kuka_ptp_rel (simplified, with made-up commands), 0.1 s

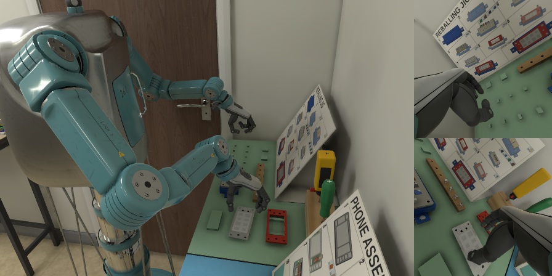R joints 40 36 -72 103 17 -69 66, 430 -141 54, -9 -1 -100, 99 6 -9, 65, tips 15 7 124, 22 87 125, 4 87 125. L joints 16 35 -26 101 19 -65 31, 480 271 87, 1 -1 -100, -100 0 -1, 8, tips 18 -31 106, 18 -64 108, 6 -43 74. Torso joints 458. Base. Camera 328 -820 624, 1 89 -45, 100 -4 -6

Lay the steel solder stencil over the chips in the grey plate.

R: PTP_REL {A1 -1.52, A2 -1.38, A3 0.55, A4 0.10, A5 -3.79, A6 -4.10, A7 5.65}
R: GRIP(64.3)
L: PTP_REL {A1 -0.07, A2 -0.06, A3 -0.05, A4 -0.21, A5 -0.08, A6 0.22, A7 -0.02}
L: GRIP(8.0)
SET_torso({t1 1.3})
